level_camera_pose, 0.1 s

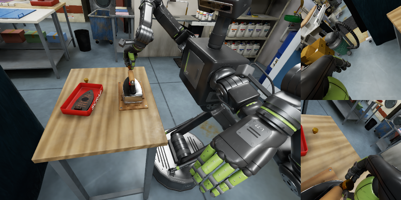R -88 396 746, 0 100 0, -60 0 80, 22, tips 15 27 124, 24 64 125, 6 64 125, -10 40 66, -21 39 59. L 165 308 154, -1 100 0, 89 1 45, 96, tips 15 12 123, 21 -106 124, 4 -106 125, -13 -107 122, -28 -104 102. Base. Camera 1406, 4 65 76, 100 -6 0
R478599437500600500440500580022t500500500i500500500m500500500r500500500l500500500 L541577288499600500589501545096t500500500i500500500m500500500r500500500l500500500 B500500500

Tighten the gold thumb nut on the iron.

R478599437500600500440500580012t501510497i499496498m500496498r500500498l500501499
